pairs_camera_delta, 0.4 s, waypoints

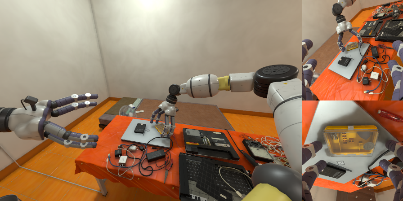R 72 226 844, -34 90 26, 44 40 -81, 164, tips 29 -91 234, 29 98 234, -29 90 234, -29 -90 234. L -278 83 478, 84 7 53, 33 72 -61, 202, tips 29 117 235, 29 -117 234, -29 -117 234, -29 117 234. Camera 633, 0 -90 -44

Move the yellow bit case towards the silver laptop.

R: position x=+7 y=-54 z=-23 grip=-9 thumb thumb_x=+0 thumb_y=+3 thumb_z=+1 index index_x=+0 index_y=-9 index_z=+2 middle middle_x=+0 middle_y=-6 middle_z=+1 ring ring_x=+0 ring_y=+6 ring_z=+1 | L: position x=+0 y=+0 z=+0
